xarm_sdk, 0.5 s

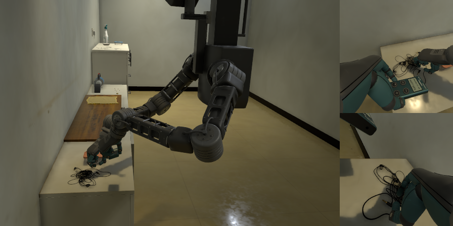R 570 9 35, -1 0 -100, 80 60 -1, 6, tips 17 32 105, 18 63 107, 6 43 74, -10 40 66. L 491 154 165, -28 -46 -84, -94 -2 33, 25, tips 14 -20 124, 14 -74 125, 6 -45 62, -10 -43 56. Base. Camera 452 1412 715, -15 -95 -28, -99 15 4
right.set_servo_cartesian([569.6, 8.8, 35.5, -179.6, -0.6, 126.5])
right.set_gripper_position(53)
right.move_thumb(17.3, 32.0, 105.5)
right.move_index(17.8, 62.7, 107.1)
right.move_middle(6.0, 43.1, 73.8)
right.move_ring(-9.8, 40.3, 65.7)
left.set_servo_cartesian([490.7, 154.3, 164.7, 158.8, -25.5, -79.1])
left.set_gripper_position(222)
left.move_thumb(14.0, -19.7, 124.1)
left.move_index(14.1, -74.4, 125.1)
left.move_middle(6.4, -45.2, 62.3)
left.move_ring(-10.0, -43.3, 55.7)
base.move(0.0, 0.0, 0.0)

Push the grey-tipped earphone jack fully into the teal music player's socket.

right.set_servo_cartesian([567.5, 10.4, 1.2, -179.7, -0.6, 126.8])
right.set_gripper_position(51)
right.move_thumb(17.8, 31.5, 106.2)
right.move_index(18.3, 61.9, 107.8)
right.move_middle(6.1, 44.1, 74.4)
right.move_ring(-9.8, 40.3, 66.7)
left.set_servo_cartesian([490.4, 154.7, 164.8, 158.8, -25.6, -79.1])
left.set_gripper_position(91)
left.move_thumb(15.8, -44.7, 117.3)
left.move_index(18.0, -48.5, 118.3)
left.move_middle(6.4, -44.9, 63.1)
left.move_ring(-10.0, -43.1, 55.4)
base.move(0.0, 0.1, 0.0)
